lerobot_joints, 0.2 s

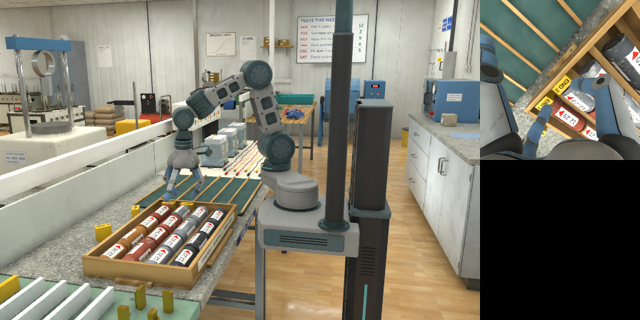R joints 56 -84 9 117 2 52 -60, 455 15 97, 4 -1 -100, 7 100 0, 160, tips 0 -126 136, 39 0 158, 0 128 134, -34 0 158. Torso joints 551. Base. Camera -46 1262 537, 22 -94 -24, -97 -23 -1
{"j1.pos": 56.0, "j2.pos": -84.4, "j3.pos": 9.0, "j4.pos": 116.7, "j5.pos": 2.4, "j6.pos": 52.4, "j7.pos": -59.5, "grip.pos": 100, "thumb_x.pos": 0.0, "thumb_y.pos": -125.8, "thumb_z.pos": 135.9, "index_x.pos": 38.6, "index_y.pos": 0.0, "index_z.pos": 157.8, "middle_x.pos": 0.0, "middle_y.pos": 128.3, "middle_z.pos": 133.8, "ring_x.pos": -34.2, "ring_y.pos": 0.0, "ring_z.pos": 157.9, "t1.pos": 551.2, "forward.pos": 0.0, "left.pos": 0.0, "turn_left.pos": 0.0}

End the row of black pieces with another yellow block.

{"j1.pos": 50.6, "j2.pos": -77.7, "j3.pos": 13.6, "j4.pos": 107.6, "j5.pos": 3.0, "j6.pos": 57.9, "j7.pos": -45.9, "grip.pos": 100, "thumb_x.pos": 0.0, "thumb_y.pos": -126.0, "thumb_z.pos": 135.6, "index_x.pos": 38.7, "index_y.pos": 0.0, "index_z.pos": 157.7, "middle_x.pos": 0.0, "middle_y.pos": 128.5, "middle_z.pos": 133.7, "ring_x.pos": -34.1, "ring_y.pos": 0.0, "ring_z.pos": 157.8, "t1.pos": 551.2, "forward.pos": 0.0, "left.pos": 0.0, "turn_left.pos": 0.0}
